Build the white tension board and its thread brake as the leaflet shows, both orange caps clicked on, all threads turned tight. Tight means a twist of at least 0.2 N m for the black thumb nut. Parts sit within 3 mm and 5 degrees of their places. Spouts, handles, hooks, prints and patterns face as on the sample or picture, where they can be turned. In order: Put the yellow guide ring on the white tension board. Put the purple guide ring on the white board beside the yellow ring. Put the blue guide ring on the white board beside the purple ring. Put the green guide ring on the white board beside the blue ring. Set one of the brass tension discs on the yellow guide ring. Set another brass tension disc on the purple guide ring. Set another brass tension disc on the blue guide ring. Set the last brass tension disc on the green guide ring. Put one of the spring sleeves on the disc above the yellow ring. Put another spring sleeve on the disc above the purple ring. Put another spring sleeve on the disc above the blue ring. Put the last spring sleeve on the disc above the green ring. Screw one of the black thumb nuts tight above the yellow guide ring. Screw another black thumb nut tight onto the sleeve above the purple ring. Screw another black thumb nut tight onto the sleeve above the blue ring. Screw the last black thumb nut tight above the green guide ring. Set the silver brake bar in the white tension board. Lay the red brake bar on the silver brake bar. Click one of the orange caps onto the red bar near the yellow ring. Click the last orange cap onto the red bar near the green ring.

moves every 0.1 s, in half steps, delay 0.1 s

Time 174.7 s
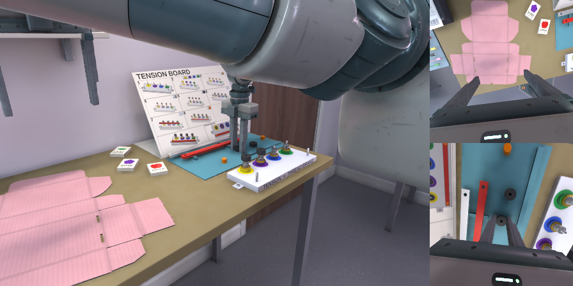C520 R526593481500600500571500430029e607513503 L432529374500600500580500560128e442475290

R505442498500412500500
R514426491500378500500
R528418479500364500500
R544424463500358500500
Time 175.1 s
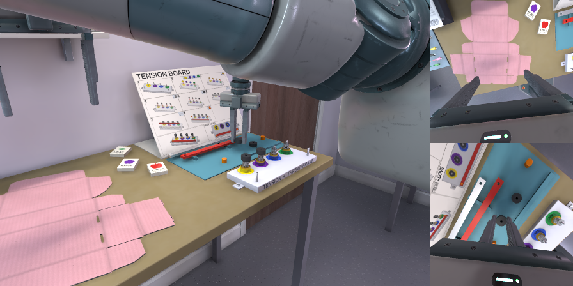C520 R526584481500600500595500470029e608509504 L432529374500600500580500560128e442475290

R560440450500356500500e535458509
R573462440501356498500e538470508 Le499498504
R579478434499358497500e538482508
R582494431499358497500e536490507
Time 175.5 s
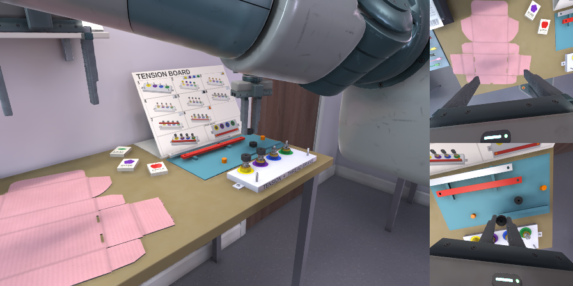C520 R537574471499600501582500558029e615500506 L432529374500600500580500560128e442475290

R582500433499358497500 Le500496506
R575508439499358497500
R563512447498358499500
R545518462498358499500
